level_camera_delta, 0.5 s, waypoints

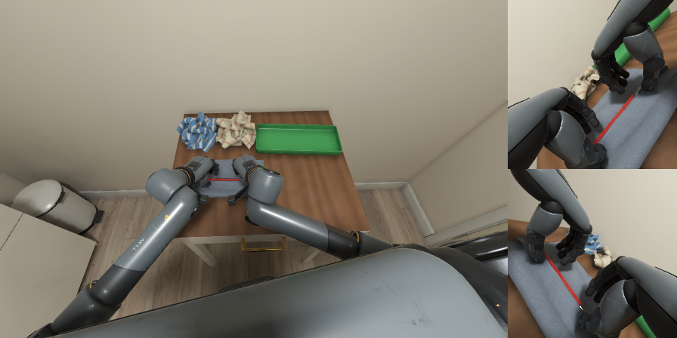R -41 597 363, -8 98 19, -39 -21 90, 26, tips 17 25 123, 25 68 125, 6 68 125, -14 68 121. L -148 601 364, 6 98 19, -33 20 -92, 26, tips 17 -25 124, 25 -68 125, 6 -68 125, -14 -68 121. Base. Head -13 56. Camera 1438, 0 83 55, 100 0 0

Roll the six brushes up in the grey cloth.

R500505511500500500500t500501500i500500500m500500500r500500500 L500506507500500500501t499500500i500500500m500500500r500501500 B500500500
